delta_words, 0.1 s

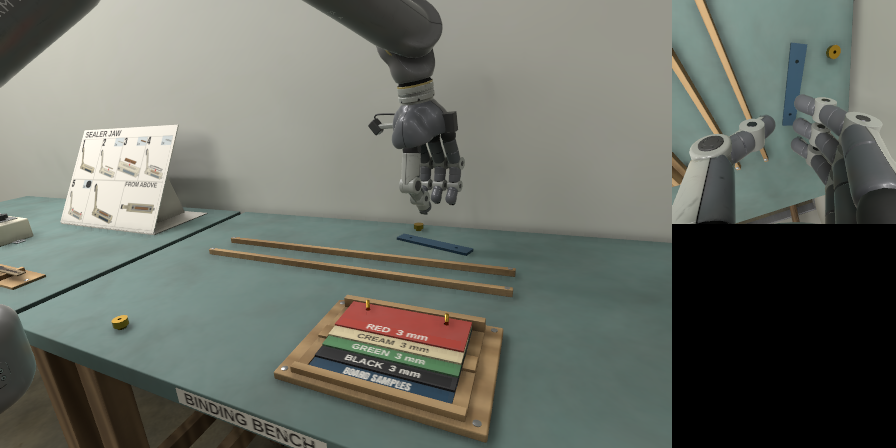R 160 189 695, 14 98 11, 66 -17 73, 21, tips 0 -23 176, 30 21 178, 0 21 178, -30 21 178. Base. Camera 302, -3 31 95, 100 8 0

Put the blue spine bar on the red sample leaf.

R right 5 down 10 away 14 tipnear 3 cw 1 tipleft 4 open 1t500500499i500500500m500500499r500501500 B500500500
